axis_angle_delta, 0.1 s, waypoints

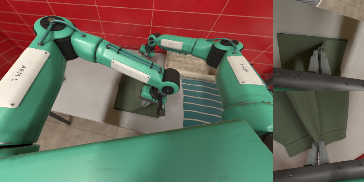R 785 -151 52, 25 36 -90, 29 86 42, 6. L 351 -86 104, 12 34 -93, 32 88 36, 4. Base. Head -9 54. Camera 128 -13 548, 57 -9 -82, -15 -99 0

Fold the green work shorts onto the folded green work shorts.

right position: -0.3 -0.8 -1.4; rotation: 0.97 -0.25 0.07 7.4; gripper: 0.4
left position: -1.4 -2.8 -4.0; rotation: 0.93 -0.37 0.00 7.4; gripper: 0.0
base: 0.0 0.0 0.0
head: 0.9 -0.2
